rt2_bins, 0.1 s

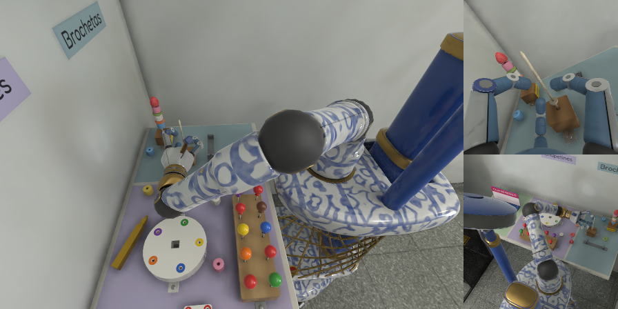R 527 -90 114, 1 -100 -6, -53 4 -85, 34, tips 0 -25 133, 22 12 132, -22 13 133. Base. Camera 398 449 576, -5 -70 -71, -100 6 0

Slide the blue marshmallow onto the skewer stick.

0 128 134 135 128 128 128 192 128 128 128 128 128 128 128 128 128 128 128 128
